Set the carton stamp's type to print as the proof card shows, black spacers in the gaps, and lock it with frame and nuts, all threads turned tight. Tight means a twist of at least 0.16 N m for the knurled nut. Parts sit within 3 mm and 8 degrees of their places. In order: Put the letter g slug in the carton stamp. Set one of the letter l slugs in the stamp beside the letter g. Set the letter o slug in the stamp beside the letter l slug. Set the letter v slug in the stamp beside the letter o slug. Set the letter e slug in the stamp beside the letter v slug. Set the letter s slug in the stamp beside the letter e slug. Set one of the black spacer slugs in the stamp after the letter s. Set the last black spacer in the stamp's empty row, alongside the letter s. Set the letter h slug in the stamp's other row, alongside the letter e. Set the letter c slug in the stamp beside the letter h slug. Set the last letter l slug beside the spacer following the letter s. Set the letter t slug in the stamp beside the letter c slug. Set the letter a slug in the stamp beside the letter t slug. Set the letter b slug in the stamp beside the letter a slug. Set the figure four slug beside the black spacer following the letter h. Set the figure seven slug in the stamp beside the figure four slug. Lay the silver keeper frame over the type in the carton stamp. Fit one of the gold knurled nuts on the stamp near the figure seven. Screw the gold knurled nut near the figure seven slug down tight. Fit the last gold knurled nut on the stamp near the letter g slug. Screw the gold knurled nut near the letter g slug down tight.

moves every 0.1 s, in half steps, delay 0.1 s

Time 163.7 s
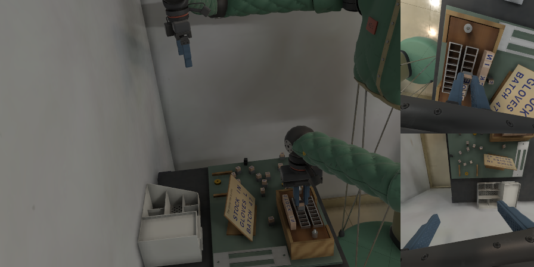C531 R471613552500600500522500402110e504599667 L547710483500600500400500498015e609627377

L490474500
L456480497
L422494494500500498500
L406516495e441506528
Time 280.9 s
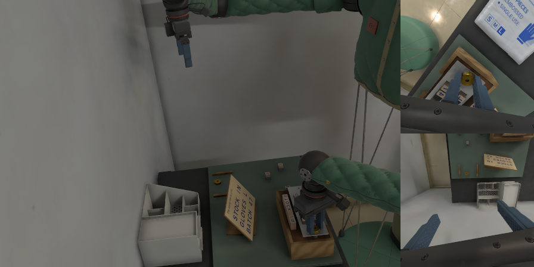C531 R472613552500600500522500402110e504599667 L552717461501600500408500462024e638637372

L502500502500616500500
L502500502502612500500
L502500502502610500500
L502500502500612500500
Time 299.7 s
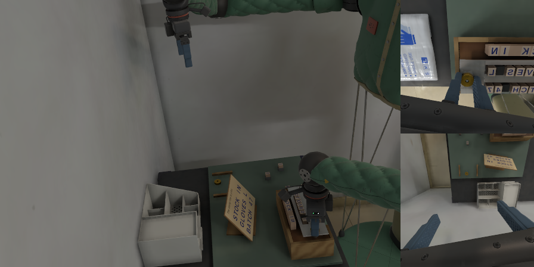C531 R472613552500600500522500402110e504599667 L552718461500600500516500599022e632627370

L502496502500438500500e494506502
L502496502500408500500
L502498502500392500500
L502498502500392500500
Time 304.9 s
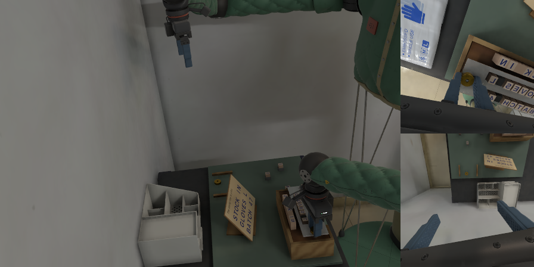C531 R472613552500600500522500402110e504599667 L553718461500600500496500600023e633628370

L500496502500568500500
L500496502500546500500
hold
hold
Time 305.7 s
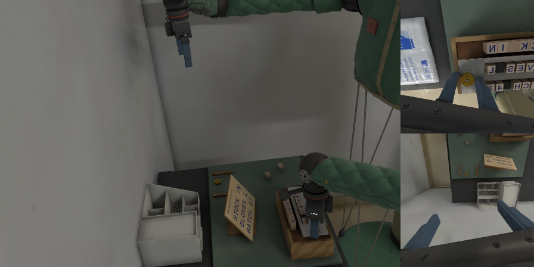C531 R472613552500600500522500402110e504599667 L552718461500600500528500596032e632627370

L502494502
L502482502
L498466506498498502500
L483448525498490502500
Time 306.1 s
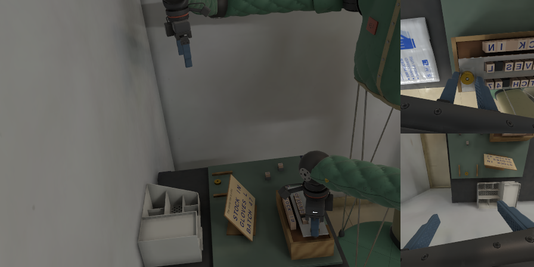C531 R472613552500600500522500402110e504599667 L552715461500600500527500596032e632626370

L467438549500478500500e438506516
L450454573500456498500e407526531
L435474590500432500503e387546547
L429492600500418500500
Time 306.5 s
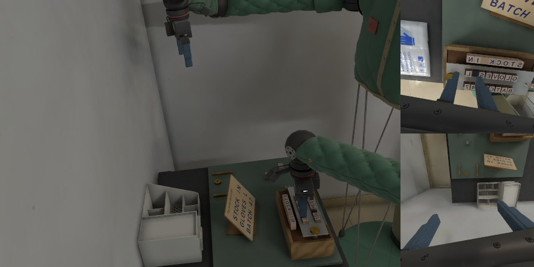C531 R472613552500600500522500402110e504599667 L542706476500600500495500600032e615631376

L429498598500414500500
L431500600500412500500
L433500596500412502500
L433500596500412502500
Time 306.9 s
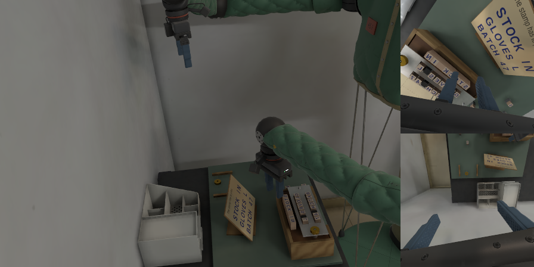C531 R471613552500600500522500402110e504599667 L527706495501600500440500580035e598641387

L433500596500412500500
L429500600500410500500
L431502596500412502500
L431502596500412502500
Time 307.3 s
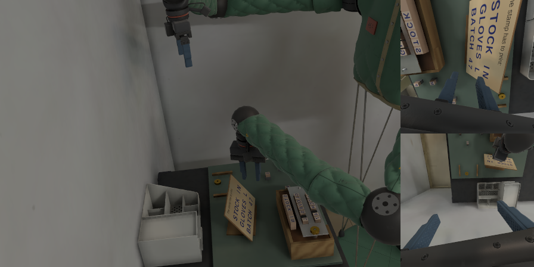C531 R471613553500600500522500402110e504599667 L510707519500600500401500517035e576658412

L431500596500412500500e433546610
L433504596500412500500
L433510594500412502500
L435528588500412502500
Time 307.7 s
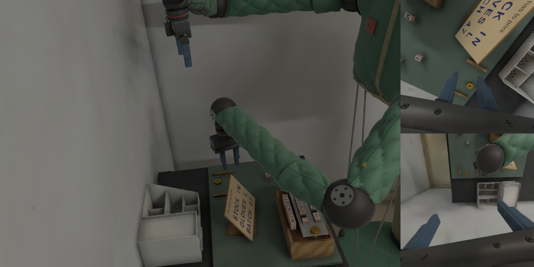C531 R471613553500600500522500402110e504599667 L494708541501600500413501451035e564668436

L444550576500420502500
L462574555500440502500
L477582531500462502500
L490568512500480502500
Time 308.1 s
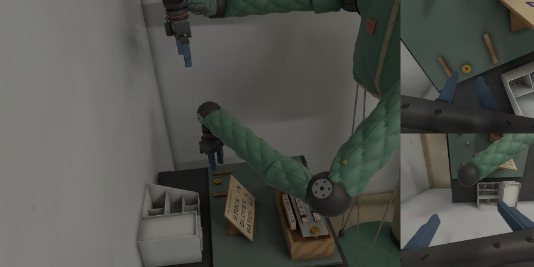C531 R471613553500600500522500402110e504599667 L485721553501600500442501419035e561676452

L500542500
L502518496
L502504498
L502498498500500500500
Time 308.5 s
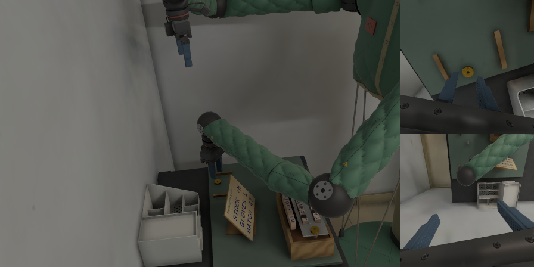C531 R472613553500600500522500402110e504599667 L484729554500600500446500416035e563681456

hold
hold
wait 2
L504498496
L504498494
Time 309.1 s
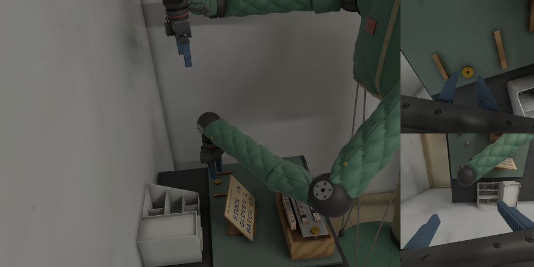C531 R471613553500600500522500402110e504599667 L484729554500600500447501416035e564681456

hold
hold
L502504500
L500514502
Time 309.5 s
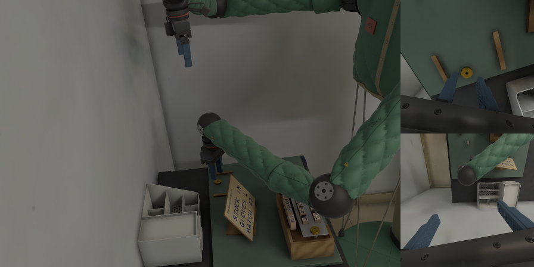C531 R471613553500600500522500402110e504599667 L484729553500600500447501416035e564681455

L500526502500500502500
L502534500e498504510
L502530498
L502516498500500500478
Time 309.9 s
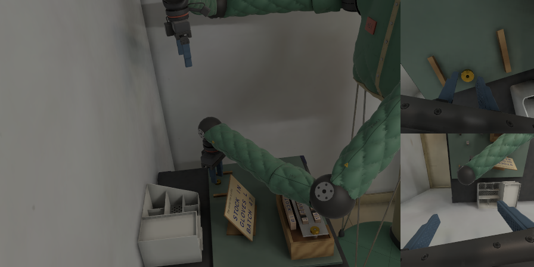C531 R471613553500600500522500402110e504599667 L484736554500600500447500416035e565682456

L502506500
L502500500
hold
hold
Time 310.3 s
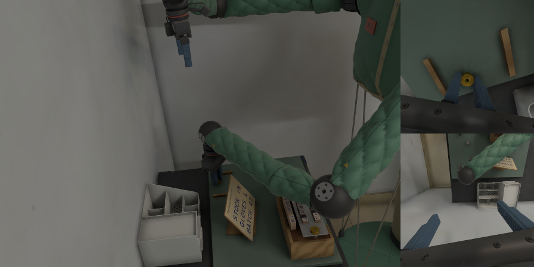C531 R471613553500600500522500402110e504599667 L484738554500600500446500416022e565682456

hold
L502494498
L502482498
L508466494500496500500
L533452479500478500500
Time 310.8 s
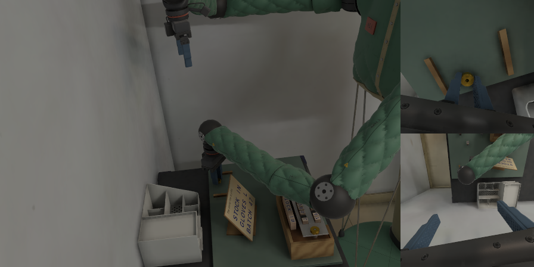C531 R471613553500600500522500402110e504599667 L484735553500600500447500415022e565682456

L561446460500458500500
L578452446500434500500
L586462439500414500500
L590472437500406498500
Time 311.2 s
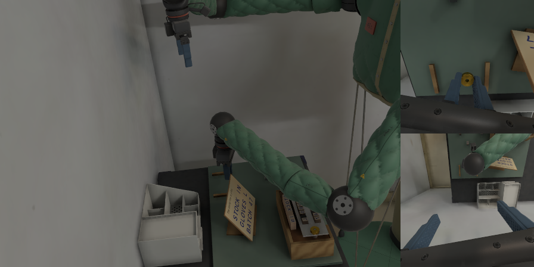C531 R472613553500600500522500402110e504599667 L497725544499600500484500401022e574686448

L590476439500406498500
L592476437500404498500e595548477
L592476437500404498500
L592474435498404500500
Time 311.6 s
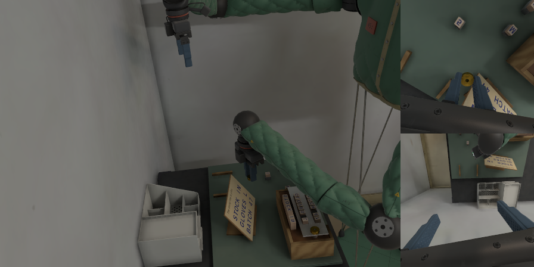C531 R471613553500600500522500402110e504599667 L517720531500600501553501415022e595698441

L592476437498404500500
L592476437500404498500e591524477
L592478437500406498500e574494444
L586480439500422498500e568482436
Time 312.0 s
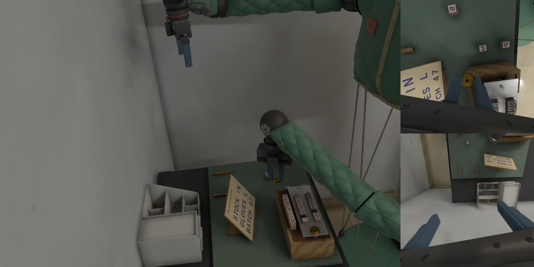C531 R472613553500600500522500402110e504599667 L539714516500600501598501480022e622706433

L582486444500438500500e570482442
L561498460500464500500e544476445
L533508479500486498500e513470452
L514508492e497478474
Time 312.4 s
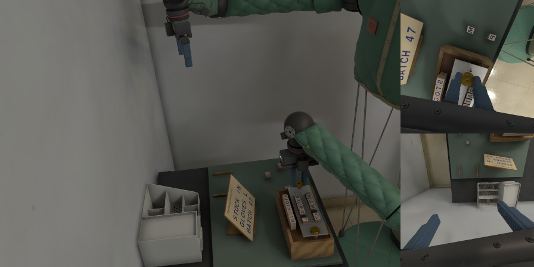C531 R472613552500600500522500402110e504599667 L552713506500600500599500511022e634700421

hold
hold
hold
hold
hold
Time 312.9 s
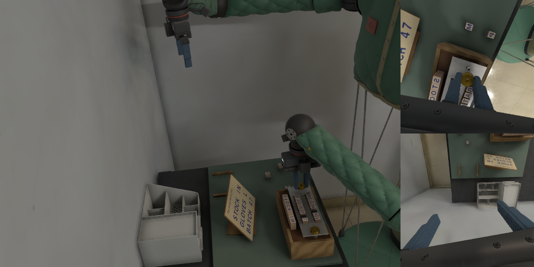C531 R471613553500600500522500402110e504599667 L552714506500600501599500511022e634700420

L502498502
hold
hold
hold
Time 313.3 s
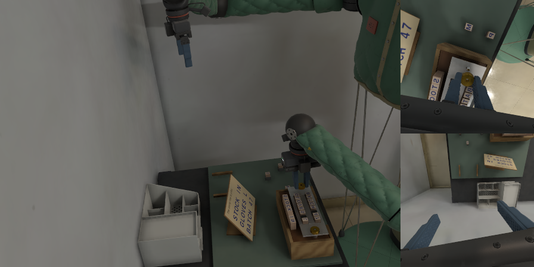C531 R472613552500600500522500402110e504599667 L552714507500600501599500511022e634700420

L500498508
L498500514498500502500
L498502516
L500502516
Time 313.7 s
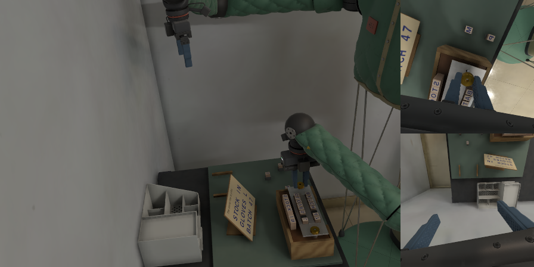C531 R472613552500600500522500402110e504599667 L552715508500600500599500511022e633700421

L500502510
L502502502
L502504500
L502506500
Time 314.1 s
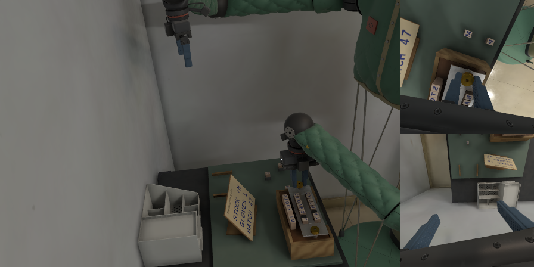C531 R471613553500600500522500402110e504599667 L551716510500600500599501511022e632701423

L502506500
L502506500500502500500
L502502500500512500500e488490488
L502500500500526500500e469466463
